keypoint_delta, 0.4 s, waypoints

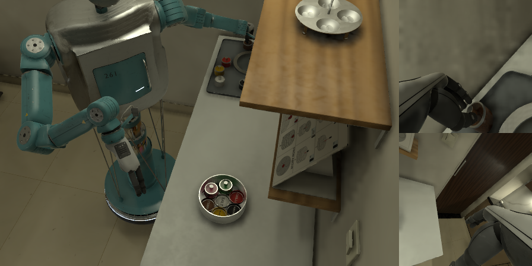R -211 927 584, 0 100 0, 47 0 -88, 96, tips 15 -12 123, 21 106 124, 4 106 125. L 247 1257 1668, 8 98 20, -36 21 -91, 19, tips 15 -30 124, 21 -63 125, 4 -64 125. Base. Camera 1319, -1 78 63, 100 2 0

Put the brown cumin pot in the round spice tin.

R500499500 L500507500501498504498500496t499499500i500502500m500502500 B499500500
